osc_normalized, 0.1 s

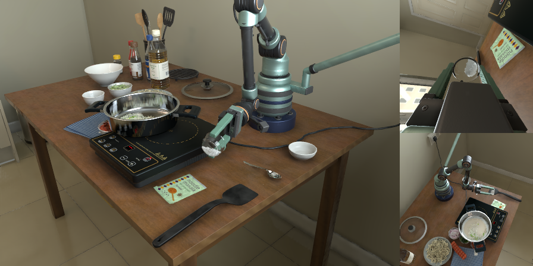R 418 137 122, 94 31 -15, -8 -21 -97, 62. Camera 948 721 556, -57 -69 -45, -76 65 -3

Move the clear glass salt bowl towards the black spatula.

[0.017, 0.009, -0.037, -0.043, 0.133, 0.001, -0.29]
